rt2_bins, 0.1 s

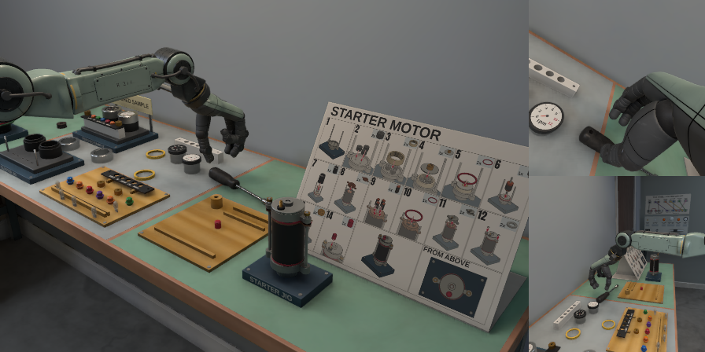R 523 497 79, 0 0 -100, 69 73 0, 42, tips 20 25 148, 31 87 150, 8 87 149, -14 48 80. Base. Camera 764 -689 580, -10 90 -42, 99 11 -1

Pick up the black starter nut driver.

0 128 128 122 128 129 129 161 128 128 128 128 128 128 128 128 128 128 128 128 128 128 128
